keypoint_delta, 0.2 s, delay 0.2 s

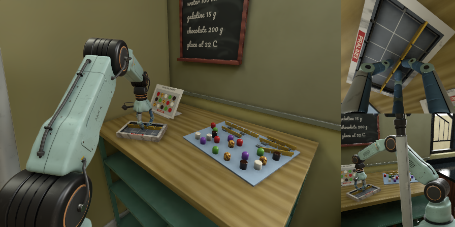R -156 420 851, 0 100 0, 27 0 96, 21, tips 0 -20 147, 16 9 146, -15 9 146. Base. Camera 454, -1 39 92, 100 3 0

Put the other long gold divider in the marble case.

R501469499499500497501500505t500501500i501500500m499500501
